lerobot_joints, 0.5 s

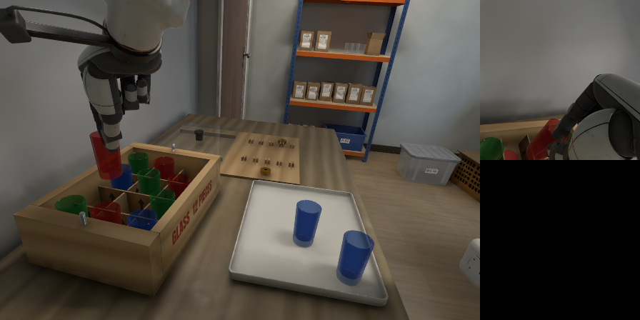R joints 3 37 71 -68 61 64, 824 -175 193, 11 -18 -98, 53 -82 21, 0, tips 22 57 176, 25 76 178, 9 64 89, -14 61 79, -31 60 72. Torso joints 475. Base. Camera 626 284 376, -5 -91 -42, -100 3 6
{"j1.pos": 2.8, "j2.pos": 36.5, "j3.pos": 70.8, "j4.pos": -67.8, "j5.pos": 60.9, "j6.pos": 63.7, "grip.pos": 0, "thumb_x.pos": 21.8, "thumb_y.pos": 57.2, "thumb_z.pos": 176.1, "index_x.pos": 24.6, "index_y.pos": 75.6, "index_z.pos": 178.2, "middle_x.pos": 8.8, "middle_y.pos": 64.4, "middle_z.pos": 88.8, "ring_x.pos": -14.4, "ring_y.pos": 60.8, "ring_z.pos": 79.3, "little_x.pos": -31.4, "little_y.pos": 59.7, "little_z.pos": 72.0, "t1.pos": 475.1, "forward.pos": 0.0, "left.pos": 0.0, "turn_left.pos": 0.0}

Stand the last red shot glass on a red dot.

{"j1.pos": 3.4, "j2.pos": 40.0, "j3.pos": 67.6, "j4.pos": -67.2, "j5.pos": 56.2, "j6.pos": 63.7, "grip.pos": 0, "thumb_x.pos": 24.4, "thumb_y.pos": 70.4, "thumb_z.pos": 171.9, "index_x.pos": 26.3, "index_y.pos": 61.5, "index_z.pos": 172.9, "middle_x.pos": 8.8, "middle_y.pos": 64.4, "middle_z.pos": 88.6, "ring_x.pos": -14.6, "ring_y.pos": 61.1, "ring_z.pos": 78.8, "little_x.pos": -30.3, "little_y.pos": 58.8, "little_z.pos": 72.4, "t1.pos": 475.2, "forward.pos": -0.1, "left.pos": -0.1, "turn_left.pos": 0.0}
